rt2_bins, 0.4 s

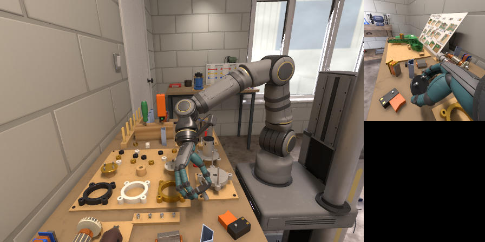R 376 255 87, -48 41 -77, 70 72 -6, 49, tips 13 9 104, 20 70 105, 5 71 105. Base. Camera 418 614 383, -1 -94 -33, -100 2 -3

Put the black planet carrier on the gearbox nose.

0 115 102 148 94 101 95 148 128 128 128 128 128 128 128 128 128 128 128 128
